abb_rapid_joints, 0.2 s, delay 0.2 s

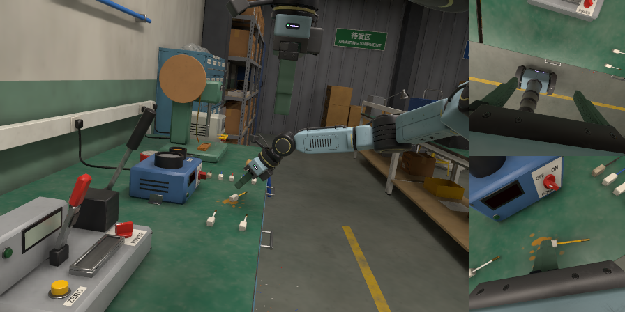R joints 27 67 -34 62 69 -37 7, 509 -665 60, 61 -20 -76, -31 -95 -1, 0. L joints 111 0 -87 75 110 -98 76, 416 -67 372, 0 0 -100, 0 -100 0, 110. Torso joints 290. Camera 426 529 408, 9 -97 -21, -99 -11 10
T_ROB_R: MoveAbsJ [27.4,66.7,-33.6,62.5,69.0,-37.2,7.0], vmax, fine, tool0;
T_ROB_R: g_MoveTo 0.0;
T_ROB_L: MoveAbsJ [111.4,0.4,-87.3,74.7,110.1,-98.1,76.3], vmax, fine, tool0;
T_ROB_L: g_MoveTo 110.0;
Set_torso [290.3];

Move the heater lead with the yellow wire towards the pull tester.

T_ROB_R: MoveAbsJ [33.9,62.5,-35.2,55.1,68.1,-44.3,4.0], vmax, fine, tool0;
T_ROB_R: g_MoveTo 41.4;
